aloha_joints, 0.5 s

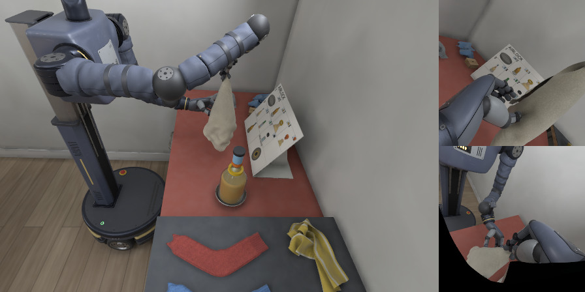R joints 93 12 -64 52 115 -108 -76, 560 -45 1178, 0 0 -100, -61 79 0, 0, tips 16 55 121, 25 49 125, 5 37 119, -10 43 56, -22 42 51. L joints 6 8 -43 112 -50 -51 139, 542 -1 975, 75 -64 -18, -65 -76 0, 31, tips 15 -24 125, 21 -70 126, 4 -70 126, -12 -70 122, -27 -72 109. Torso joints 728. Base. Camera 508 -848 1572, 5 72 -69, 100 0 8
[0.102, 0.136, -0.744, 1.958, -0.867, -0.895, 2.421, 0.32, 0.015, -0.024, 0.125, 0.021, -0.070, 0.126, 0.004, -0.070, 0.126, -0.012, -0.070, 0.122, -0.027, -0.072, 0.109, 1.629, 0.217, -1.116, 0.912, 2.004, -1.886, -1.323, 0.00, 0.016, 0.055, 0.121, 0.025, 0.049, 0.125, 0.005, 0.037, 0.119, -0.010, 0.043, 0.056, -0.022, 0.042, 0.051, 0.728, 0.000, 0.000, 0.000]

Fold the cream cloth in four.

[0.132, 0.117, -0.731, 1.920, -0.853, -0.880, 2.423, 0.33, 0.015, -0.024, 0.125, 0.021, -0.070, 0.126, 0.004, -0.070, 0.126, -0.012, -0.070, 0.121, -0.027, -0.072, 0.109, 1.630, 0.217, -1.116, 0.912, 2.004, -1.886, -1.324, 0.00, 0.021, 0.086, 0.098, 0.017, 0.028, 0.114, 0.003, 0.026, 0.111, -0.010, 0.043, 0.056, -0.022, 0.042, 0.051, 0.728, 0.000, 0.000, 0.000]
